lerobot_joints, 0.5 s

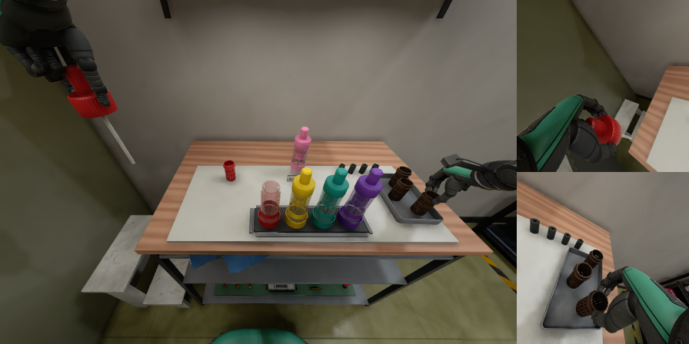R joints 68 93 -77 98 66 -46 40, 468 -546 113, 1 0 -100, 92 -40 1, 35, tips 15 22 124, 24 72 125, 6 72 125, -10 43 56, -22 42 51. L joints 156 51 -124 107 92 -107 99, 439 297 419, -1 0 -100, -50 -87 0, 50, tips 16 -14 124, 24 -78 125, 5 -80 126, -10 -43 56, -22 -42 51. Torso joints 299. Base. Head 0 38. Camera 118 0 521, 74 0 -67, 0 -100 0
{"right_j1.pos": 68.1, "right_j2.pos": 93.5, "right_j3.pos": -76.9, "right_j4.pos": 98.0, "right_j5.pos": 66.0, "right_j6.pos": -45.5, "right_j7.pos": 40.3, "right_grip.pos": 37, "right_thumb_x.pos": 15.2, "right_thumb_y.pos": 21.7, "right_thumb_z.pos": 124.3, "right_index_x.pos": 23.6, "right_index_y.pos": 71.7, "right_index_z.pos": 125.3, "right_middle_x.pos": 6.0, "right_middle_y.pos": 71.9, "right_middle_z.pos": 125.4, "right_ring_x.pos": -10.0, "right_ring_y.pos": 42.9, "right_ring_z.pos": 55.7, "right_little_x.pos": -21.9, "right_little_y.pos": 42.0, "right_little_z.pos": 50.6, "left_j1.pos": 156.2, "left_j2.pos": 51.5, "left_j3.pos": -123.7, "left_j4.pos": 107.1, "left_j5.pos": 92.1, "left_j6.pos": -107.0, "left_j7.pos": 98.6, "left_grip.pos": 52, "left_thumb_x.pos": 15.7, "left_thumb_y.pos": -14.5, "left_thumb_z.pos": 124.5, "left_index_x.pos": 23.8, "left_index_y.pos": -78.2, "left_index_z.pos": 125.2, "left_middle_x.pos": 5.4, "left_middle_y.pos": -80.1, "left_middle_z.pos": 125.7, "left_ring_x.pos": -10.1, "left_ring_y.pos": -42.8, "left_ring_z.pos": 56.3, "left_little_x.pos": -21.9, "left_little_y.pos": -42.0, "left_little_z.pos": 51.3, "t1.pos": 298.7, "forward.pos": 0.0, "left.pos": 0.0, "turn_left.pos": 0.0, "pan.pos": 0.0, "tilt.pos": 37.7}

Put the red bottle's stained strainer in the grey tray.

{"right_j1.pos": 67.1, "right_j2.pos": 92.8, "right_j3.pos": -77.6, "right_j4.pos": 97.3, "right_j5.pos": 64.8, "right_j6.pos": -44.2, "right_j7.pos": 41.9, "right_grip.pos": 39, "right_thumb_x.pos": 15.2, "right_thumb_y.pos": 20.7, "right_thumb_z.pos": 124.3, "right_index_x.pos": 23.5, "right_index_y.pos": 72.8, "right_index_z.pos": 125.3, "right_middle_x.pos": 6.0, "right_middle_y.pos": 73.9, "right_middle_z.pos": 125.3, "right_ring_x.pos": -10.3, "right_ring_y.pos": 42.4, "right_ring_z.pos": 56.0, "right_little_x.pos": -21.4, "right_little_y.pos": 41.5, "right_little_z.pos": 51.5, "left_j1.pos": 156.1, "left_j2.pos": 51.3, "left_j3.pos": -123.6, "left_j4.pos": 107.0, "left_j5.pos": 92.1, "left_j6.pos": -107.0, "left_j7.pos": 98.7, "left_grip.pos": 36, "left_thumb_x.pos": 18.1, "left_thumb_y.pos": -58.6, "left_thumb_z.pos": 109.5, "left_index_x.pos": 21.7, "left_index_y.pos": -57.2, "left_index_z.pos": 120.7, "left_middle_x.pos": 5.3, "left_middle_y.pos": -54.8, "left_middle_z.pos": 117.5, "left_ring_x.pos": -10.0, "left_ring_y.pos": -42.5, "left_ring_z.pos": 56.5, "left_little_x.pos": -21.6, "left_little_y.pos": -42.0, "left_little_z.pos": 51.3, "t1.pos": 298.7, "forward.pos": 0.0, "left.pos": 0.1, "turn_left.pos": 0.0, "pan.pos": 0.0, "tilt.pos": 37.7}
